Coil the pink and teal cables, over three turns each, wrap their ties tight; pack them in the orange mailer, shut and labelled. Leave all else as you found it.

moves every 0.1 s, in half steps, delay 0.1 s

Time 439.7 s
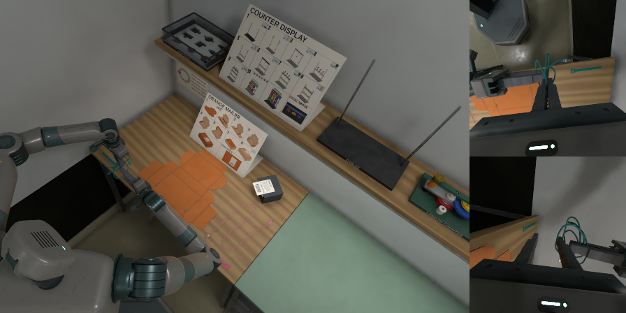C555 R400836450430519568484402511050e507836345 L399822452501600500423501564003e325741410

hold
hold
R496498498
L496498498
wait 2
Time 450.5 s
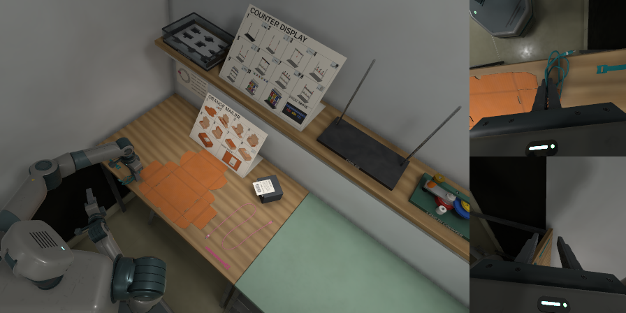C555 R362853428458533584484406529050e443853307 L410866459505600496423506564003e344776408

L465450527541500549500
L451454538538500549500
L440464547534500544500
L431476551528500536500e527480502
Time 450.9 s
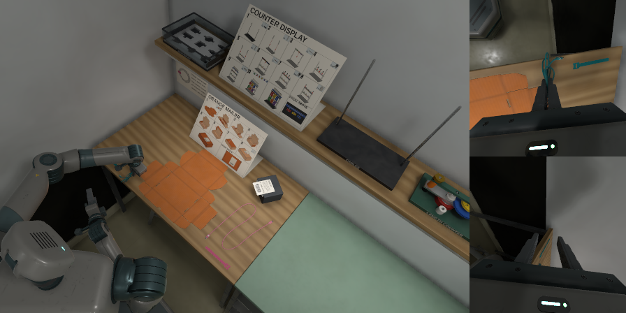C555 R363853428458533584484406529050e443853307 L405858463477595520427469561003e350767409

L425490553524500527500
L421498554518500519500
L419506553514500515500
L426512548509500511500
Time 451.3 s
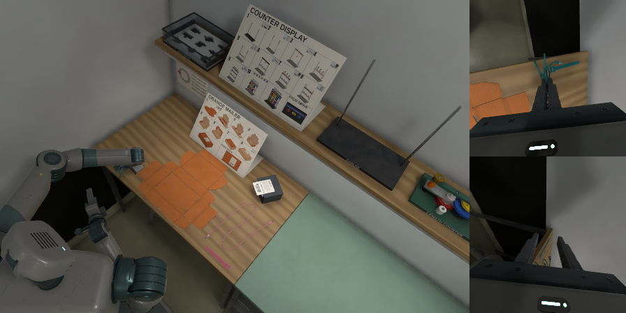C555 R363853428458533584484406529050e443854307 L393855473460585534435448554003e352764410

L449510532506500508500
hold
hold
L499498498
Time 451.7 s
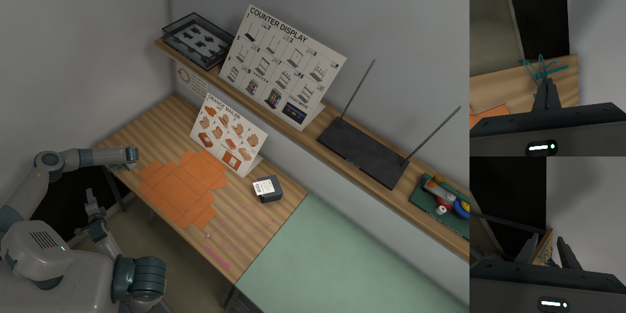C555 R362853428458533584484406529050e443854307 L383857480456582538437442552003e350766410

hold
hold
L500498497
hold
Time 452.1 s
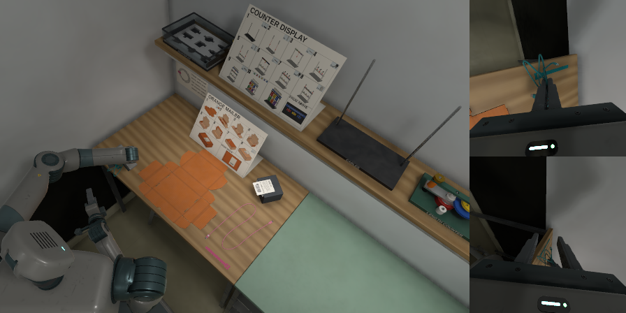C555 R363853428458533584484406529050e443854307 L383857480456581538437442552003e350766410

hold
L521480491509500511500
L537468486516500521500
L545476483518500524500
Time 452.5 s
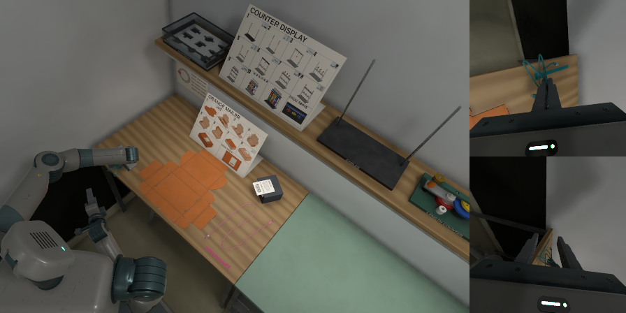C555 R362853428458533584484406529050e443854307 L383857480455581538438441551003e350766410

L536498482518500519500
L528518478511500511500e554524488
R499500498 L529530472
L534532469500500500500
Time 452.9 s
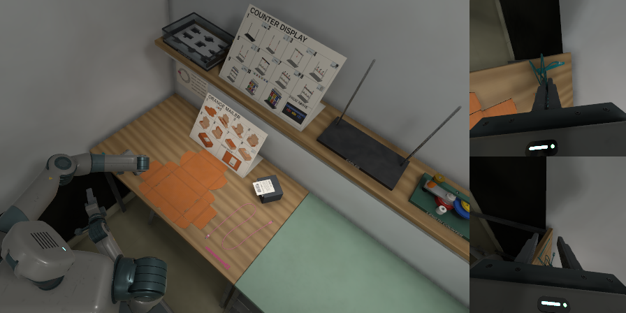C555 R363853428458533584484406529050e442854307 L390856477446571546446429545003e361768408

L537534466496500495500
L541532465493500491500
L541530465489500486500
L538526468484500479500
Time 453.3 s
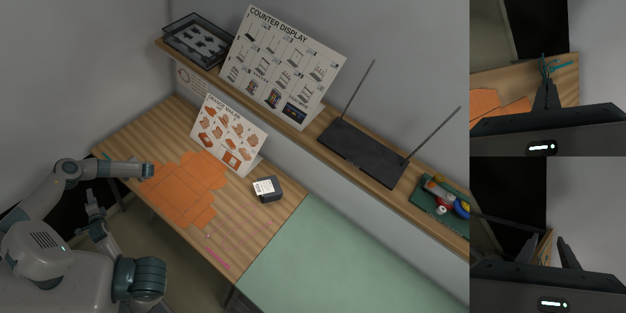C555 R363853428458533584484406529050e443853307 L396862471447572545445431546003e366772406

L534522469476500473500
L528518473471500467500
L524512479468500462500
L518508484468500459500
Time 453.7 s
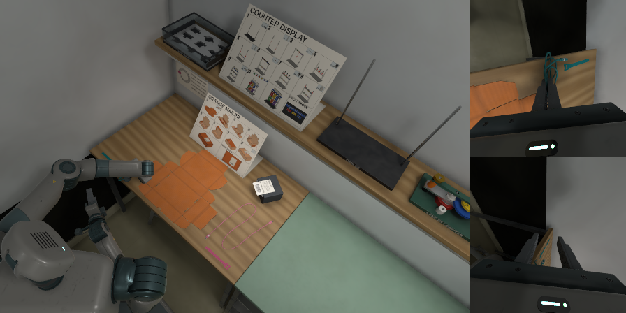C555 R363853428458533584484406529050e443854307 L403866466458584535436445554003e363773406

L515506486468500459500
L511506489468500459500e445508505
L510506490468500459500
L507504492468500459500
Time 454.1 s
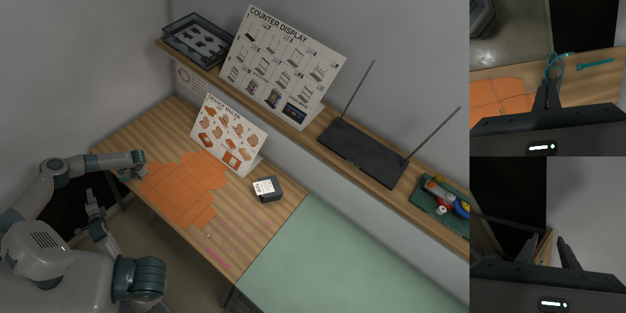C555 R362853428458533584484406529050e443854307 L405868464479596518426473562003e352774408

L507504492468500459500
L505500494470500462500
L504498495475500468500
L502496496484502479500
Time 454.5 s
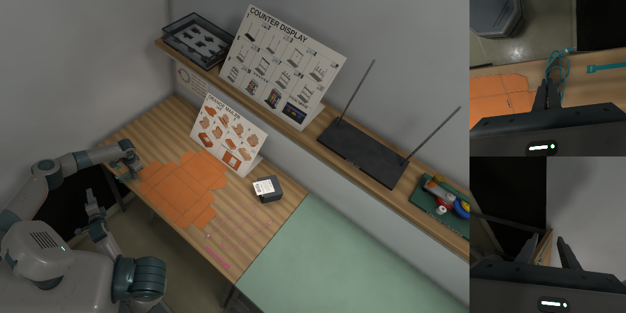C555 R362853428458533584484406529050e443854307 L407869463503600498423503564003e345777407

hold
hold
hold
hold
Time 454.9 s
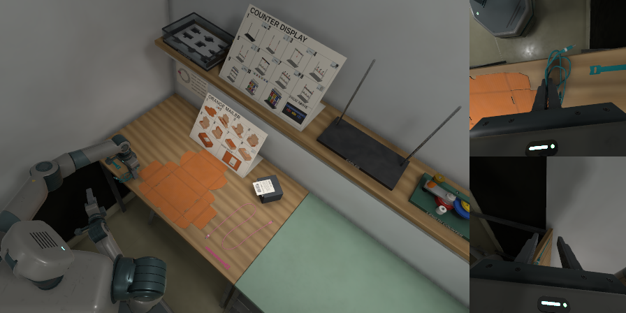C555 R362853428458533584484406529050e443854307 L407869463512599491425515564003e344779407

hold
hold
hold
L500500497
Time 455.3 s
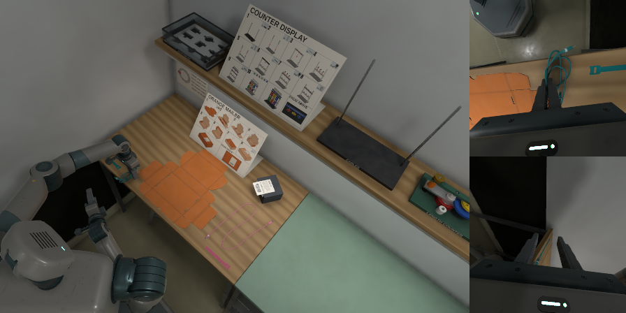C555 R362853428458533584484406529050e443854307 L407869463512599491425515564003e344779407

L500502497
L500504497
L500504497
L500506497
L500498497
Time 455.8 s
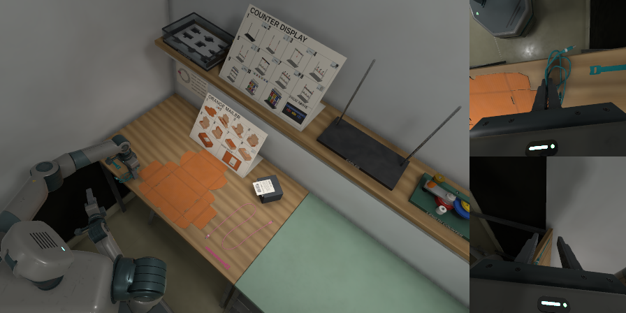C555 R362853428458533584484406529050e443854307 L407869463512599491425515564003e345779407

hold
hold
hold
hold
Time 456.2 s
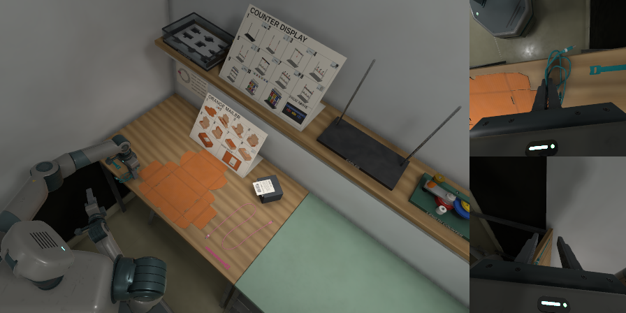C555 R362853428458533584484406529050e443854307 L407869463512599491425515564003e344779407

hold
L500498497500500500510
L500498497500500500507
hold
hold
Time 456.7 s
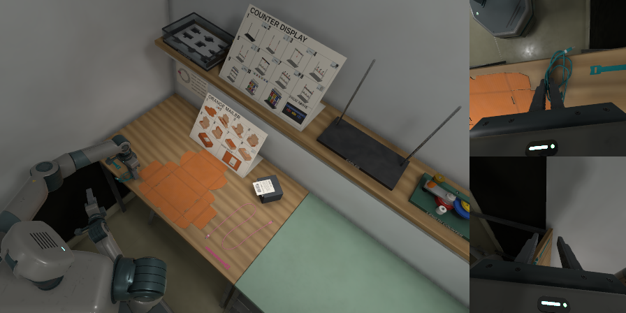C555 R363853428458533584484406529050e443854307 L407869462512599491425515564010e344779407

hold
hold
hold
hold
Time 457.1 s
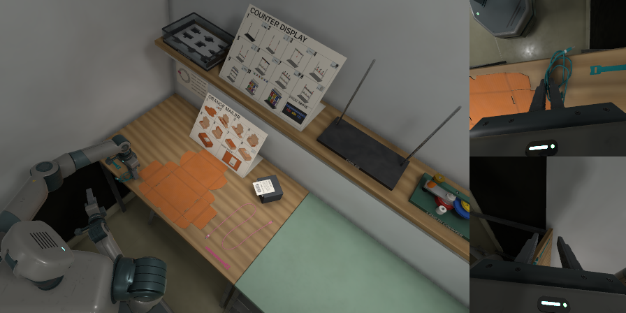C555 R363853428458533584484406529050e443854307 L407869462512599491425515564010e344779407

L500498500500500500495
L500498500500500500495
hold
hold
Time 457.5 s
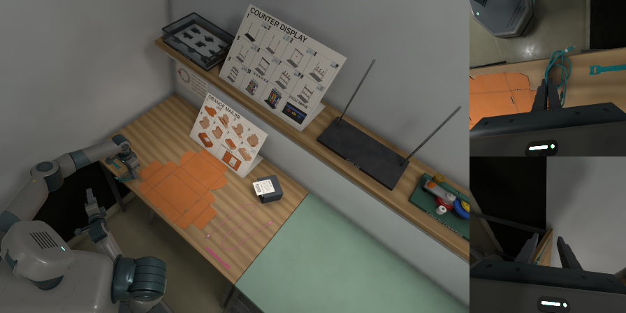C555 R362853428458533584484406529050e443854307 L407869463512599491424515564004e345780407

hold
hold
L500498497
hold
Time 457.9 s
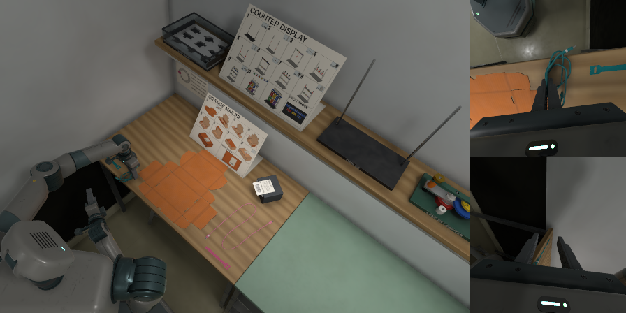C555 R362853428458533584484406529050e442854307 L407869463512599491425515564004e345780407

hold
hold
hold
hold
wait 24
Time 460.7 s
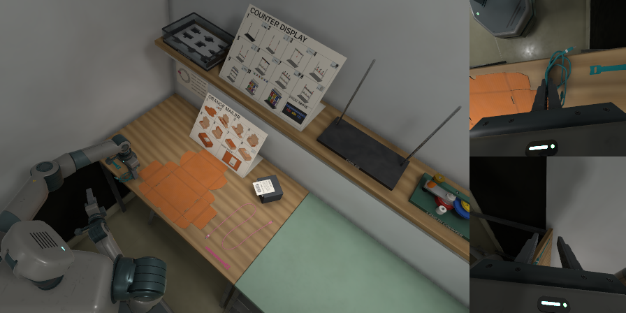C555 R362853428458533584484406529050e443854307 L407869463512599491425515564004e345780407

hold
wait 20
L502496496
hold
hold
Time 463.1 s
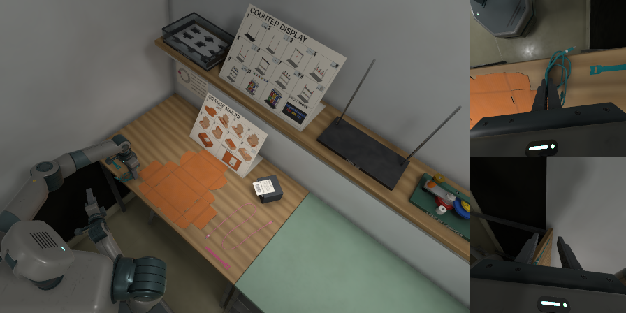C555 R362853428458533584484406529050e443854307 L407869463512599491425515564004e345780407

hold
hold
L497482500512498516500
L493464501525498532500
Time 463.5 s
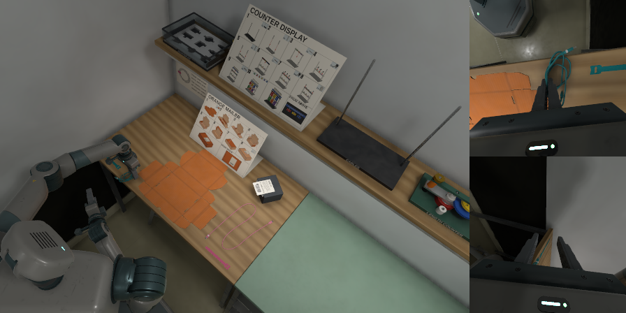C555 R362853428458533584484406529050e443854307 L407868463512599491424515564004e345779407

L488450504534500544500
L483450508537500547500
L475450520537500547500
L464454528537500545500
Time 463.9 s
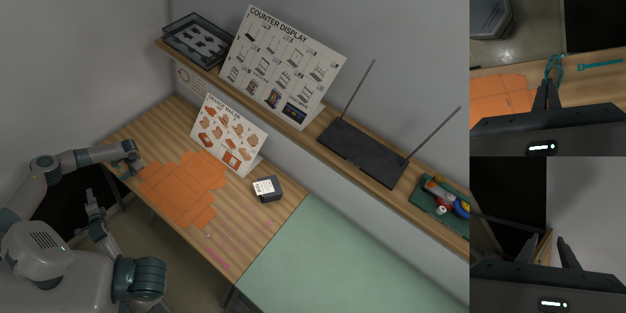C555 R362853428458533584484406529050e443854307 L405861464487599511424483563004e346772409

L451462538536500543500
L441474541532500538500e532478503
L432486546526500533500
L427496547521500527500
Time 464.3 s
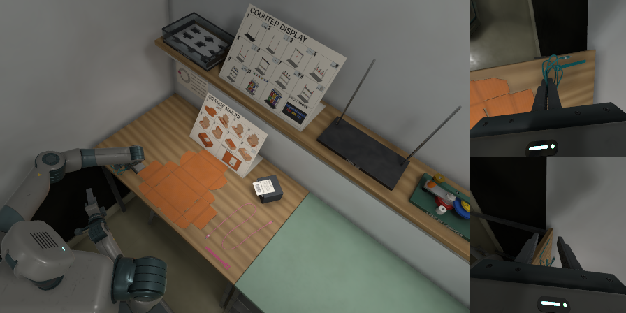C555 R363853428458533584484406529050e443854307 L396855471464588530432453556004e352766410

L426504545516500521500
L429510543514500517500
L449508529
hold
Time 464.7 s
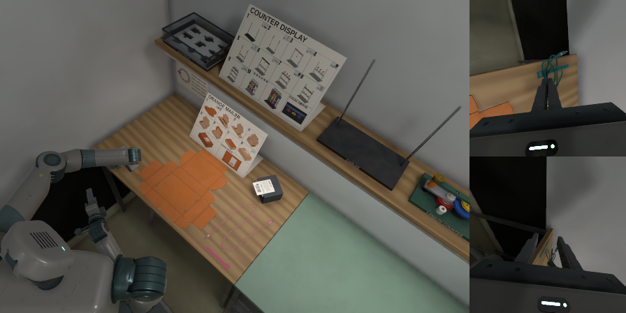C555 R362853428458533584484406529050e443854307 L384857479454580538439440551004e352766410

hold
hold
hold
hold
